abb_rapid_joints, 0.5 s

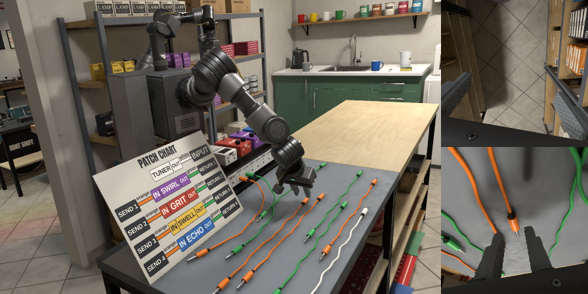R joints 50 126 -108 99 -7 35 60, 134 -702 51, 50 18 -85, -32 95 1, 28. L joints 148 18 -138 79 -84 56 130, 528 285 405, 0 0 -100, 0 100 0, 110. Torso joints 710. Base. Camera -679 -1401 576, 55 77 -31, 79 -60 -9
T_ROB_R: MoveAbsJ [49.5,126.4,-108.2,99.5,-7.2,34.6,60.2], vmax, fine, tool0;
T_ROB_R: g_MoveTo 28.0;
T_ROB_L: MoveAbsJ [147.7,17.7,-137.7,78.8,-83.8,56.5,130.0], vmax, fine, tool0;
T_ROB_L: g_MoveTo 110.0;
Set_torso [710.4];
Set_base [0.0,0.0,0.0];

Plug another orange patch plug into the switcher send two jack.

T_ROB_R: MoveAbsJ [51.3,124.4,-110.4,99.7,-6.5,31.2,60.6], vmax, fine, tool0;
T_ROB_L: MoveAbsJ [147.7,17.5,-137.7,78.6,-83.8,56.5,130.0], vmax, fine, tool0;
